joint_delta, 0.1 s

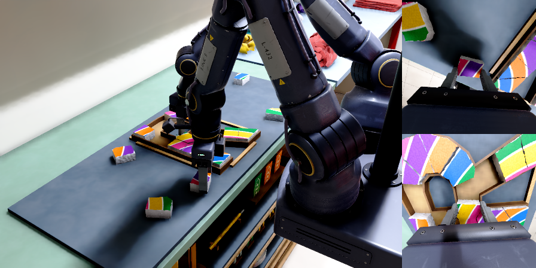R joints -38 60 -16 84 -5 48 123, 484 36 47, 0 0 -100, -100 1 0, 52. L joints -26 33 -24 129 -19 23 47, 344 175 41, 0 0 -100, 40 -92 0, 53. Torso joints 527. Base. Camera -104 866 675, 47 -71 -52, -83 -55 -1

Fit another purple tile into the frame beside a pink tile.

R501500500501500498499512 L501501501500501499500496 B500500500
